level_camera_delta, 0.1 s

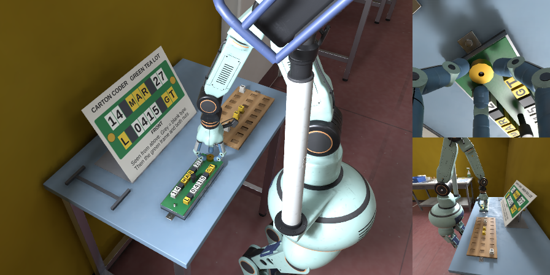R 12 996 909, 1 100 0, -9 0 -100, 30, tips 0 -23 147, 20 11 147, -20 11 146. Base. Camera 1049, 0 71 71, 100 0 0

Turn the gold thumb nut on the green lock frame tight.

R500503500500445500500t500500500i500500500m501500500
